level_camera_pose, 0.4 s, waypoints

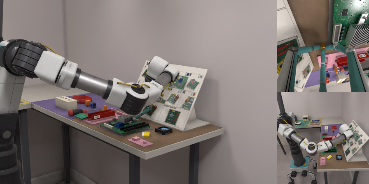R -24 493 1711, -39 89 23, -92 -37 -14, 11, tips 0 -15 199, 12 8 199, -5 3 196. Base. Camera 510, 0 21 98, 100 0 0
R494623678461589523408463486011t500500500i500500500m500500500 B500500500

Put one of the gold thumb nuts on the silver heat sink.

R494604675467591526407474473000t500508498i493490496m501499500
